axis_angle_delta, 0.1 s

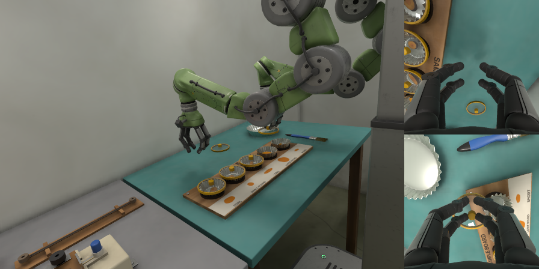R 368 -112 97, 0 -7 -100, -98 22 -1, 7, tips 18 -11 146, 18 11 147, -18 14 147, -18 -14 147. L 461 255 101, 0 0 -100, 95 30 0, 28, tips 19 22 147, 18 -22 146, -18 -22 146, -18 22 146. Base. Camera -206 751 413, 74 -60 -30, -66 -74 -15

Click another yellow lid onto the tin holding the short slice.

right position: -5.3 1.5 -0.1; rotation: -0.73 0.68 -0.01 1.0; gripper: 0.6; thumb: 0.0 0.0 0.0; index: 0.0 0.0 0.0; middle: 0.0 -1.7 -0.7; ring: 0.0 1.7 -0.7
left position: 0.0 0.0 0.0; rotation: 0.97 -0.25 0.01 0.1; gripper: 2.8; thumb: 0.0 0.0 0.0; index: 0.0 0.0 0.0; middle: 0.0 -0.1 0.0; ring: 0.0 0.1 0.0
base: 0.0 0.0 0.0
